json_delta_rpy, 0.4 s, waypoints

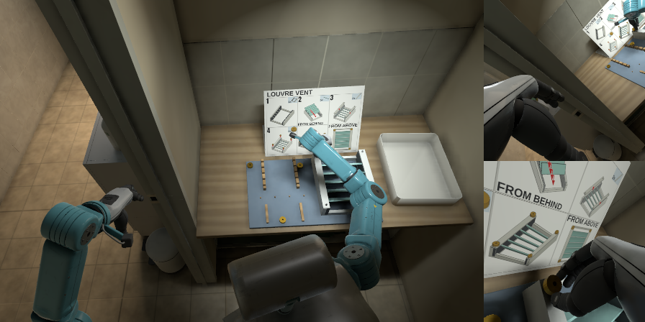R 562 -523 94, 1 -1 -100, 19 -98 1, 17, tips 12 32 123, 21 64 124, 4 64 124. L 434 217 509, 0 0 -100, -82 57 0, 96, tips 15 12 123, 21 -106 124, 4 -106 125. Base. Camera 1 135 1216, 51 -26 -82, -51 -86 -4

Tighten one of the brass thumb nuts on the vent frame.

{"right": {"position": {"x": 0.8, "y": 1.4, "z": -0.4}, "rotation": {"roll": 0.4, "pitch": 0.2, "yaw": 0.2}, "grip": 0.28, "thumb": {"thumb_x": 2.3, "thumb_y": -7.2, "thumb_z": 0.1}, "index": {"index_x": 0.0, "index_y": 6.3, "index_z": 0.3}, "middle": {"middle_x": 0.0, "middle_y": 5.9, "middle_z": 0.0}}, "left": {"position": {"x": 0.3, "y": 0.1, "z": -0.1}}, "base": {"forward": -0.2, "left": 0.0, "turn_left": 0.0}}
